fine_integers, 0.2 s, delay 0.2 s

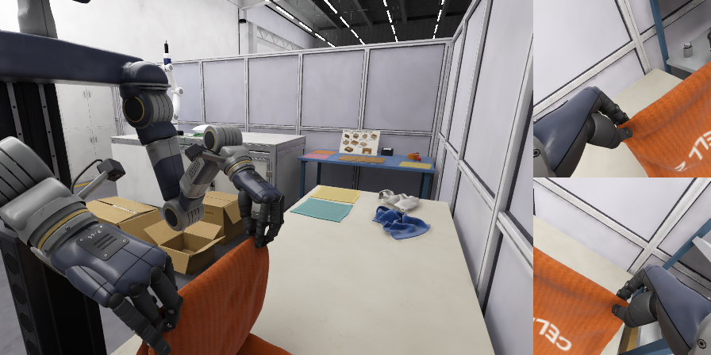R 491 -142 1093, 17 22 -96, 98 9 19, 2, tips 17 35 124, 21 52 126, 9 52 126, -12 48 122, -27 88 109. L 494 90 1093, 15 -23 -96, -97 17 -19, 2, tips 15 -33 125, 21 -51 126, 5 -50 127, -13 -48 122, -28 -49 109. Base. Camera 738 -343 1346, -45 86 -25, 88 47 1
49109,-14213,109278,-20631,-23039,-4285,231,1655,3468,12414,2110,5200,12614,867,5198,12631,-1249,4837,12191,-2750,8844,10946,49410,8998,109259,19605,-23726,4243,219,1514,-3297,12545,2116,-5057,12573,499,-4975,12654,-1281,-4762,12217,-2804,-4913,10936,0,0,0

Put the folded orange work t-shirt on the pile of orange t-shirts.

52765,-14356,107927,-20335,-22495,-3372,0,1971,7093,10478,1870,2877,11434,466,3856,11880,-1213,4744,12195,-2701,8850,10947,53118,8834,107878,19370,-23189,3299,11,2035,-7576,10406,1907,-2835,11498,513,-3609,11944,-1263,-4684,12183,-2798,-4910,10936,10,0,0
